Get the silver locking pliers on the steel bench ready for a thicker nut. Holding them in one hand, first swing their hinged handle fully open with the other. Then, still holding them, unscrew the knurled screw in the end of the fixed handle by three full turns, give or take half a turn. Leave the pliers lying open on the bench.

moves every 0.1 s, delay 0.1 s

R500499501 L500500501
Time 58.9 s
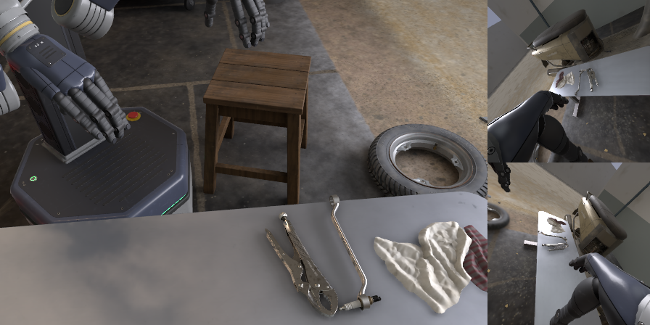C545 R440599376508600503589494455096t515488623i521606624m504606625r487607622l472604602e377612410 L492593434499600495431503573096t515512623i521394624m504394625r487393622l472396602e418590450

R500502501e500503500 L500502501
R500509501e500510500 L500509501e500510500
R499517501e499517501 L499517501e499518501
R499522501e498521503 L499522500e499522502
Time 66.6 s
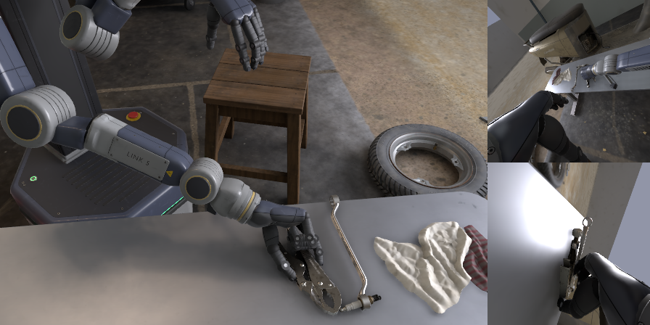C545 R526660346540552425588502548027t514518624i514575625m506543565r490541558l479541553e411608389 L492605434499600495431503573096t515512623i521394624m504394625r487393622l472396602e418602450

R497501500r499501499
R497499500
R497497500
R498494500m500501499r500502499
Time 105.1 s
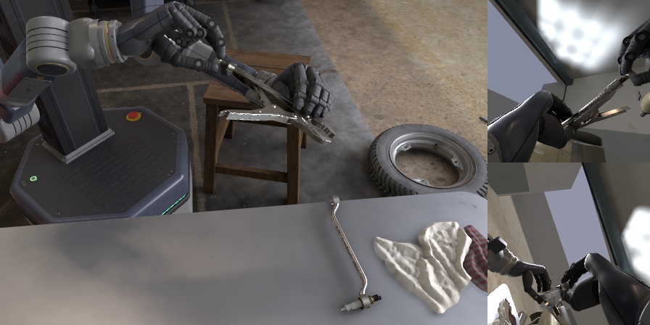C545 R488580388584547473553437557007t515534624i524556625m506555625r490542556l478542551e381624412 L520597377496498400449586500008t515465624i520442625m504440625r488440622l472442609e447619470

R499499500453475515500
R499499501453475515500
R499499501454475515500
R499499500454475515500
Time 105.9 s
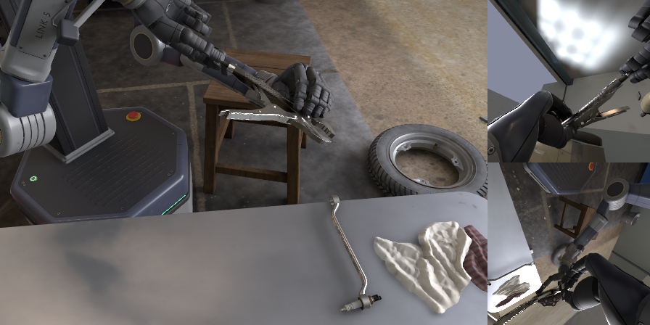C545 R489580388585545473480575564007t515534624i524556626m506555625r490542556l478542551e410593369 L520597377496498400448586500008t515465624i520442625m504441625r488440622l472442609e447619470

R499499500454475515500e504421454
R499500501454475515500e505412466
R499500501454475515500e508405482
R498500500463480512500e508421497
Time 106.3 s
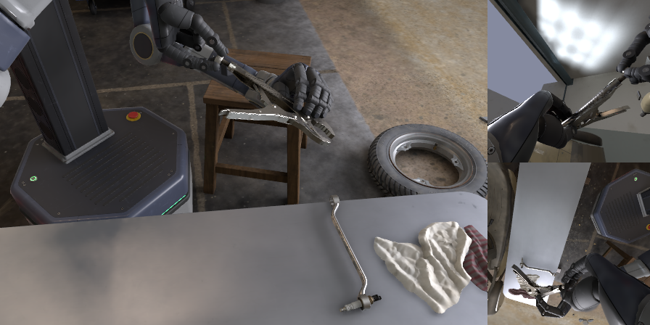C545 R489580388585545473451586489007t515534624i524556625m506555625r490542556l478542551e413556354 L520598377496498400448586500008t515465624i520442625m504440625r488440622l472442609e447619470

R499499500482490506500
R499499501496497502500
hold
hold
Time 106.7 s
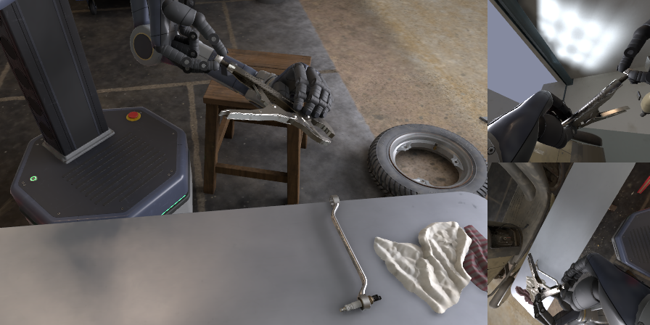C545 R488580388585546473448580470007t515534624i524556625m506555625r490542556l478542551e414546355 L520597377496498400449586500008t515465624i520442625m504441625r488440622l472442609e447619470

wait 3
R500500502
hold
Rt499513496i499492497m500496499
hold
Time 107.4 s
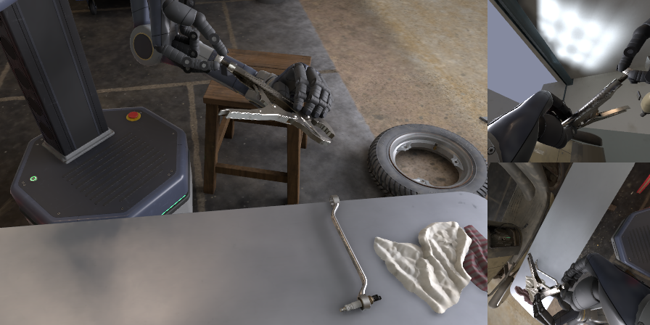C545 R489580388585546474448580471007t515534624i524556625m506555625r490542556l478542551e414546355 L520598377496498400449586500008t515465624i520442625m504440625r488440622l472442609e447619470

hold
Rt501509497i498495498m500496498
Rt501503499i499498499m500498499
Rt501499500i500501500m500501500
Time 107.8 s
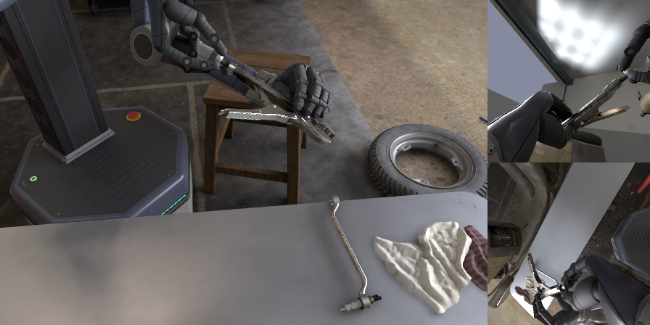C545 R488580388585546474448580471006t513534624i524556625m506556626r490542556l478542551e414546355 L520598377496498400449586500008t515465624i520442625m504440625r488440622l472442609e447619470

Rt500498500i500503500m500502500
Rt500497500i500504500m500504500
Rt500496500i500504500m500504500
Rt501492500i500511500m500512500r500500503l500500503 Li500509497r500503499
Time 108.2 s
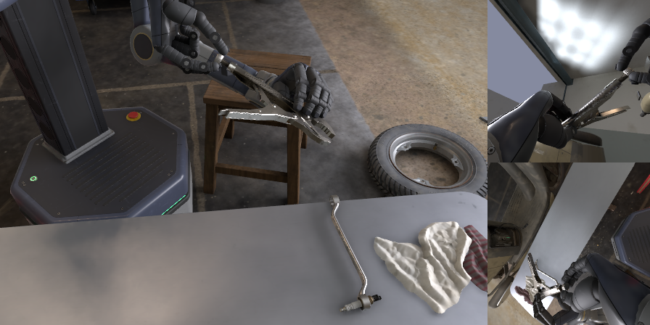C545 R489580388585546474448580471013t513531624i524559625m506559626r490542556l478542551e414546355 L520597377496498400449586500008t515465624i520442625m504440625r488440622l472442609e447619470

Rt501494500m500510500r500499504l500499503
Rr500500505l501498506
Rt501499500r500499505
R499499501503502499500r500500503l500500503
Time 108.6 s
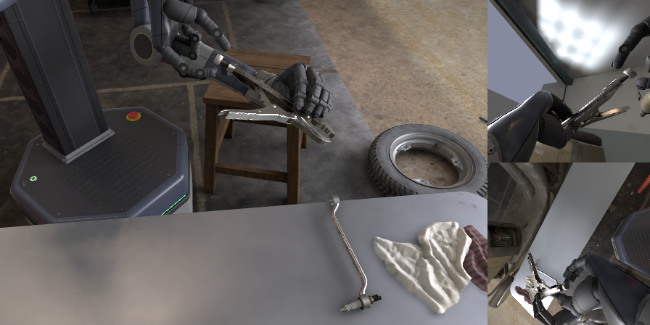C545 R489580388585546474448580471030t514525624i524569625m506569626r490542560l478540555e414546355 L520597377496498400449586500008t515465624i521442625m504440625r487440622l472442609e447619470

R499499501519511494500r500500502l500500502
R499499500537520488500r500500502 Lt504479492
R499499500545524485500e471544488 Lm500501500
R499499500546525485500l500500501 Ll501501500
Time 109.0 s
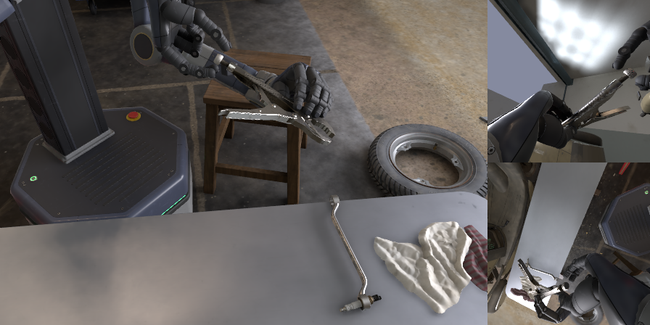C545 R488580388585546473456589513030t515524624i524570625m506570626r490541564l479540559e407559351 L520598377496498400449586500008t515465624i521442625m504440625r487440622l472442609e447619470

R499499501546525485500r500499501
R500500501546525485500
R500499501546525485500r500499501
R499499501546525485500e467561524 Lt504480492i500508497
